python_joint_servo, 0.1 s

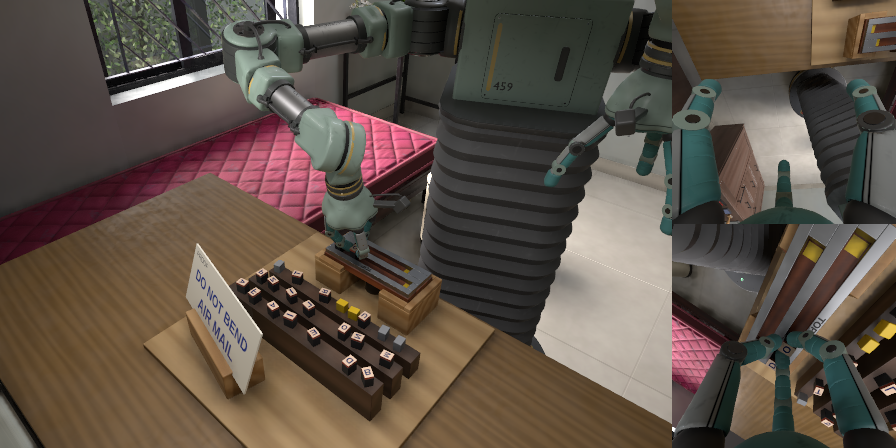R joints 89 52 -105 110 -109 95 -129, 397 -252 115, -26 8 -96, 87 -40 -27, 10, tips 0 -12 147, 13 5 148, -13 5 148. L joints 115 29 -97 102 -103 111 -54, 462 110 345, 0 0 -100, 0 -100 0, 142, tips 0 82 147, 71 -41 147, -71 -41 147. Torso joints 404. Base. Camera 1075 -83 659, -78 -24 -58, -30 95 0
right.servo_j([1.558, 0.904, -1.834, 1.917, -1.905, 1.659, -2.244])
right.gripper.move(0.010)
right.move_thumb(0.000, -0.012, 0.147)
right.move_index(0.013, 0.005, 0.148)
right.move_middle(-0.013, 0.005, 0.148)
left.servo_j([2.009, 0.503, -1.690, 1.780, -1.806, 1.932, -0.938])
left.gripper.move(0.142)
left.move_thumb(0.000, 0.082, 0.147)
left.move_index(0.071, -0.041, 0.147)
left.move_middle(-0.071, -0.041, 0.147)
torso.move(0.404)
base.move(0.000, 0.000, 0.000)

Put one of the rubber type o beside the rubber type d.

right.servo_j([1.554, 0.909, -1.836, 1.959, -1.948, 1.639, -2.189])
right.gripper.move(0.000)
right.move_thumb(0.000, -0.010, 0.146)
right.move_index(0.005, 0.004, 0.145)
right.move_middle(-0.005, 0.003, 0.145)
left.servo_j([2.008, 0.502, -1.691, 1.777, -1.806, 1.932, -0.940])
